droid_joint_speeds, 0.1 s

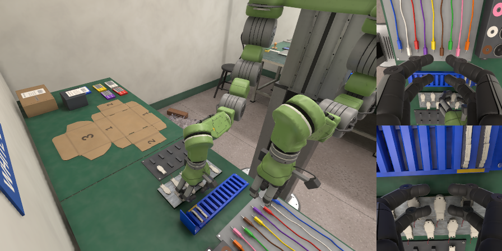R joints -18 26 17 64 130 135 149, 573 -32 17, 0 1 -100, 100 -1 0, 24, tips 19 -20 130, 18 20 130, -18 20 131, -18 -20 130. L joints -3 -12 89 41 105 165 -72, 505 172 162, 0 0 -100, 100 0 0, 18, tips 18 17 147, 18 -17 146, -18 -17 146, -18 17 146. Torso joints 662. Base. Camera 897 277 636, -55 -60 -59, -75 66 2

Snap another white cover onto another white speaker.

[0.00, 0.00, 0.00, 0.00, 0.00, 0.00, 0.00, 0.81, 0.000, 0.000, 0.000, 0.000, 0.000, 0.000, 0.000, 0.000, 0.000, 0.000, 0.000, 0.000, 0.00, 0.00, 0.00, 0.00, 0.00, 0.00, 0.00, 0.85, 0.000, 0.000, 0.000, 0.000, 0.000, 0.000, 0.000, 0.000, 0.000, 0.000, 0.000, 0.000, 0.000, 0.000, 0.000, 0.00]
